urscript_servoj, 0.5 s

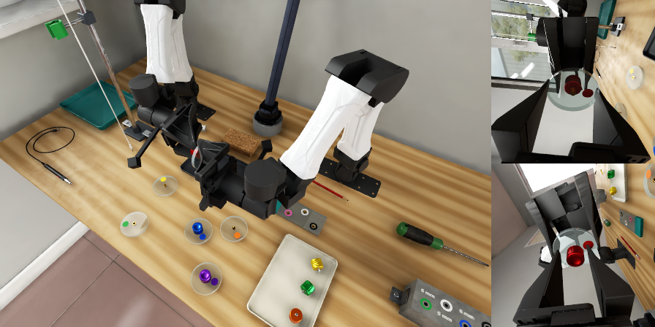R joints 27 -1 148 -57 27 -83, 347 -6 190, 0 100 0, -12 0 -99, 40. L joints 19 12 133 -55 21 84, 339 17 189, 2 -100 0, 9 1 -100, 69. Camera 618 311 634, -53 -35 -77, -54 84 -1
servoj([0.4687, -0.0150, 2.5845, -0.9986, 0.4643, -1.4517]) # right
rq_move(119) # right
servoj([0.3370, 0.2147, 2.3269, -0.9592, 0.3590, 1.4673]) # left
rq_move(21) # left

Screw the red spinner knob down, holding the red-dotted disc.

servoj([0.4719, -0.0271, 2.5826, -0.9790, 0.4753, -1.4314]) # right
rq_move(184) # right
servoj([0.3361, 0.2108, 2.3257, -0.9705, 0.3557, 1.4657]) # left
rq_move(55) # left
